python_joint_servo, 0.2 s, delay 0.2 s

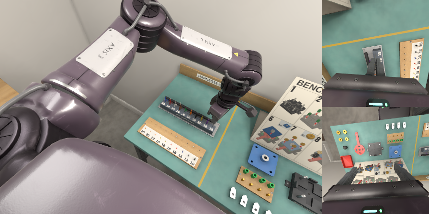R joints -25 140 23 98 -70 42 127, 482 -354 322, 0 0 -100, 0 100 0, 110. L joints 98 12 -115 82 -68 11 -125, 514 42 91, 0 0 -100, -97 24 0, 4. Torso joints 821. Base. Head 35 54. Camera 116 40 642, 47 33 -81, 57 -82 0
right.servo_j([-0.431, 2.442, 0.406, 1.715, -1.226, 0.728, 2.221])
right.gripper.move(0.110)
left.servo_j([1.716, 0.217, -2.010, 1.423, -1.185, 0.194, -2.174])
left.gripper.move(0.004)
torso.move(0.821)
base.move(0.000, 0.000, 0.000)
head.move(0.610, 0.949)

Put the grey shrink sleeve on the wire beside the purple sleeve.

left.servo_j([1.680, 0.205, -2.029, 1.396, -1.157, 0.176, -2.184])
left.gripper.move(0.000)
head.move(0.608, 0.949)
